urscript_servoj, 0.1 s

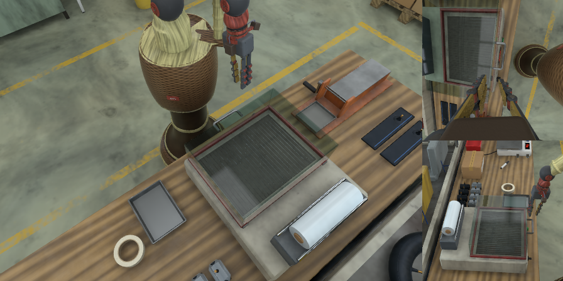R joints -50 -13 25 121 -1 37 87, 303 321 364, 12 13 -98, -58 -79 -18, 30. Torso joints 343. Camera 985 345 1084, -50 -11 -86, -15 99 -4
servoj([-0.8707, -0.2264, 0.4401, 2.1082, -0.0130, 0.6390, 1.5137])
rq_move(196)
set_torso([0.343])

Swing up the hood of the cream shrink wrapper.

servoj([-0.7968, -0.2287, 0.5038, 2.1664, -0.0047, 0.5041, 1.5042])
